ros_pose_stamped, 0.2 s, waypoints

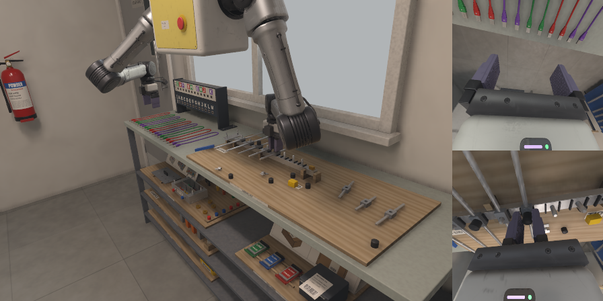R 237 -113 887, 0 0 -100, -2 -100 0, 18. L 39 569 991, 0 0 -100, 0 -100 0, 94. Base. Camera -559 -888 1337, 54 75 -38, 80 -60 -6
right_pose: {position: {x: 0.2368, y: -0.1134, z: 0.8869}, orientation: {x: -1.000, y: 0.010, z: 0.001, w: 0.000}}
right_gripper: {position: 0.0184}
left_pose: {position: {x: 0.0391, y: 0.5692, z: 0.9909}, orientation: {x: -1.000, y: 0.000, z: 0.000, w: 0.000}}
left_gripper: {position: 0.0940}
base: {forward: 0.0000, left: 0.0000, turn_left: 0.000}

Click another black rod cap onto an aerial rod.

right_pose: {position: {x: 0.2370, y: -0.1134, z: 0.8864}, orientation: {x: -1.000, y: 0.011, z: 0.000, w: 0.000}}
right_gripper: {position: 0.0320}
left_pose: {position: {x: 0.0391, y: 0.5693, z: 0.9910}, orientation: {x: -1.000, y: 0.000, z: 0.000, w: 0.000}}
